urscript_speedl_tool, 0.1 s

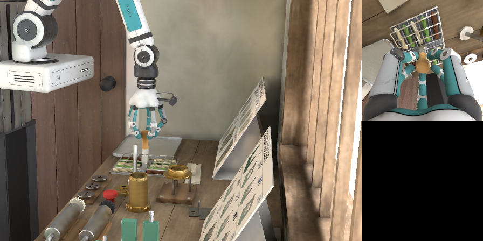R -103 483 1799, 0 100 0, -99 0 -15, 42, tips 0 -28 147, 27 -9 146, 17 24 147, -17 24 147, -27 -9 147. Base. Camera 1423, 1 24 97, 100 -2 0

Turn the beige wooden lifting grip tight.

speedl(in_tool([-0.004, -0.004, -0.016, 0.00, 0.01, -1.97]), a=5)
rq_move(189)
set_thumb([0.000, 0.000, 0.000])
set_index([0.000, 0.000, 0.000])
set_middle([0.000, 0.000, 0.000])
set_ring([0.000, 0.000, 0.000])
set_little([0.000, 0.000, 0.000])
set_base([0.000, 0.000, 0.00])
